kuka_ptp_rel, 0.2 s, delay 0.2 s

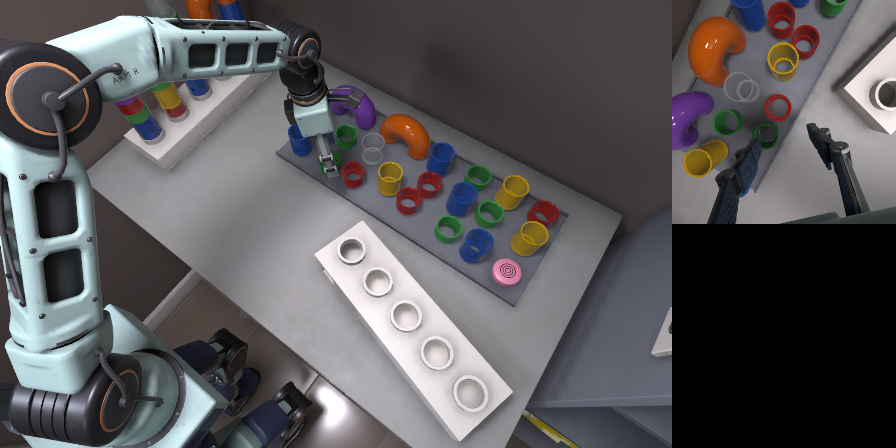R joints -29 39 -30 88 14 53 44, 595 48 131, 8 -11 -99, -73 -68 2, 74. Torso joints 390. Base. Camera 223 -290 827, 32 29 -90, 60 -80 -5

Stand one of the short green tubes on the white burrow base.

PTP_REL {A1 0.09, A2 0.50, A3 0.15, A4 -0.82, A5 0.05, A6 0.33, A7 0.24}
